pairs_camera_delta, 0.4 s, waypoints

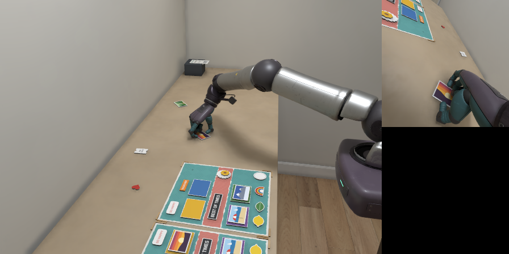R 44 41 1403, 2 90 44, -82 26 -50, 25, tips 16 19 106, 16 75 107, 6 44 70, -10 40 62, -21 39 56. Base. Camera 1439, -2 -90 -45

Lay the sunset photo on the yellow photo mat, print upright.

position x=+1 y=-11 z=-5 rotation rx=+0.0 ry=+0.0 rz=-0.1 grip=-15 thumb thumb_x=+0 thumb_y=+3 thumb_z=-1 index index_x=+1 index_y=-4 index_z=-1 middle middle_x=+0 middle_y=+0 middle_z=-3 ring ring_x=-1 ring_y=+1 ring_z=-2 little little_x=+0 little_y=+1 little_z=-1 | base forward=+0 left=+0 turn_left=+0.0
